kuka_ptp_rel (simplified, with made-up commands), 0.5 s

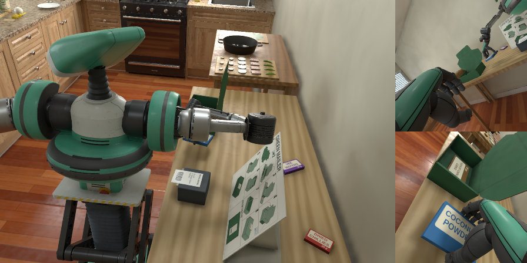R joints 61 85 -76 139 38 -74 77, 385 -294 94, -7 -8 -99, 96 -28 -5, 79, tips 15 -3 124, 21 91 126, 4 92 126, -12 91 122, -27 89 109. L joints 99 120 -116 111 164 -69 -108, 288 358 167, 27 -59 -76, -31 69 -65, 39, tips 15 -20 124, 21 -74 125, 4 -74 125, -13 -74 121, -27 -77 110. Torso joints 269. Base. Camera -782 -350 935, 82 4 -57, 9 -99 5

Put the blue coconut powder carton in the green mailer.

R: PTP_REL {A1 20.96, A2 -7.29, A3 -17.69, A4 0.78, A5 3.77, A6 -2.30, A7 -0.99}
R: GRIP(64.5)
L: PTP_REL {A1 0.00, A2 0.07, A3 0.17, A4 0.09, A5 -0.02, A6 -0.02, A7 0.14}
L: GRIP(38.7)
